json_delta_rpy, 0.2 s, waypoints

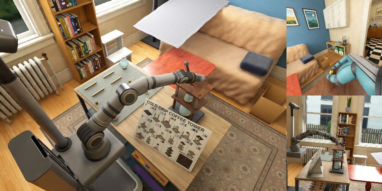R 759 -176 342, 71 33 -62, 42 -91 0, 4, tips 14 28 104, 13 52 105, 5 38 52. Base. Camera -45 -462 1063, 47 46 -75, 69 -73 -1

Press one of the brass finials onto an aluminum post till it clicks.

{"arm": {"position": {"x": 0.5, "y": 0.2, "z": -1.2}, "grip": 0.00, "thumb": {"thumb_x": 1.7, "thumb_y": 14.9, "thumb_z": -5.1}, "index": {"index_x": 2.4, "index_y": -13.9, "index_z": -5.1}, "middle": {"middle_x": 0.0, "middle_y": 0.1, "middle_z": 0.0}}}
